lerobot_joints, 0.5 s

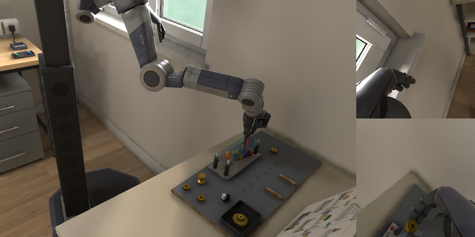R joints 52 31 -9 57 41 -79 -79, 473 -463 89, 0 0 -100, 87 50 0, 19, tips 14 29 123, 23 62 125, 7 63 124, -10 40 61, -21 39 55. L joints -91 -39 77 137 34 -93 20, 315 177 253, -16 6 -98, -92 34 17, 96, tips 15 12 123, 21 -106 124, 4 -106 125, -13 -107 122, -28 -104 102. Torso joints 733. Base. Camera -163 -1142 671, 39 76 -53, 91 -41 8
{"right_j1.pos": 51.7, "right_j2.pos": 31.2, "right_j3.pos": -8.5, "right_j4.pos": 57.4, "right_j5.pos": 40.7, "right_j6.pos": -78.9, "right_j7.pos": -78.5, "right_grip.pos": 20, "right_thumb_x.pos": 13.6, "right_thumb_y.pos": 28.9, "right_thumb_z.pos": 123.3, "right_index_x.pos": 22.6, "right_index_y.pos": 62.5, "right_index_z.pos": 124.6, "right_middle_x.pos": 6.6, "right_middle_y.pos": 63.1, "right_middle_z.pos": 123.7, "right_ring_x.pos": -9.5, "right_ring_y.pos": 40.0, "right_ring_z.pos": 60.6, "right_little_x.pos": -21.4, "right_little_y.pos": 39.2, "right_little_z.pos": 54.7, "left_j1.pos": -91.4, "left_j2.pos": -38.8, "left_j3.pos": 77.0, "left_j4.pos": 136.8, "left_j5.pos": 34.0, "left_j6.pos": -92.8, "left_j7.pos": 19.5, "left_grip.pos": 100, "left_thumb_x.pos": 15.0, "left_thumb_y.pos": 12.1, "left_thumb_z.pos": 123.1, "left_index_x.pos": 21.1, "left_index_y.pos": -105.7, "left_index_z.pos": 124.2, "left_middle_x.pos": 4.0, "left_middle_y.pos": -106.2, "left_middle_z.pos": 125.3, "left_ring_x.pos": -12.5, "left_ring_y.pos": -106.9, "left_ring_z.pos": 121.6, "left_little_x.pos": -28.1, "left_little_y.pos": -104.4, "left_little_z.pos": 102.2, "t1.pos": 733.0, "forward.pos": 0.0, "left.pos": 0.0, "turn_left.pos": 0.0}

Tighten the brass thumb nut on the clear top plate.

{"right_j1.pos": 51.8, "right_j2.pos": 31.3, "right_j3.pos": -8.4, "right_j4.pos": 57.2, "right_j5.pos": 40.9, "right_j6.pos": -79.3, "right_j7.pos": -78.8, "right_grip.pos": 20, "right_thumb_x.pos": 15.4, "right_thumb_y.pos": 31.7, "right_thumb_z.pos": 123.2, "right_index_x.pos": 23.2, "right_index_y.pos": 62.4, "right_index_z.pos": 124.7, "right_middle_x.pos": 6.6, "right_middle_y.pos": 64.1, "right_middle_z.pos": 125.2, "right_ring_x.pos": -10.0, "right_ring_y.pos": 40.4, "right_ring_z.pos": 64.7, "right_little_x.pos": -21.4, "right_little_y.pos": 39.2, "right_little_z.pos": 58.7, "left_j1.pos": -91.4, "left_j2.pos": -38.8, "left_j3.pos": 77.0, "left_j4.pos": 136.8, "left_j5.pos": 33.9, "left_j6.pos": -92.8, "left_j7.pos": 19.6, "left_grip.pos": 100, "left_thumb_x.pos": 15.0, "left_thumb_y.pos": 12.1, "left_thumb_z.pos": 123.1, "left_index_x.pos": 21.1, "left_index_y.pos": -105.7, "left_index_z.pos": 124.2, "left_middle_x.pos": 4.0, "left_middle_y.pos": -106.2, "left_middle_z.pos": 125.3, "left_ring_x.pos": -12.5, "left_ring_y.pos": -106.9, "left_ring_z.pos": 121.6, "left_little_x.pos": -28.1, "left_little_y.pos": -104.4, "left_little_z.pos": 102.2, "t1.pos": 733.0, "forward.pos": 0.0, "left.pos": 0.0, "turn_left.pos": 0.0}
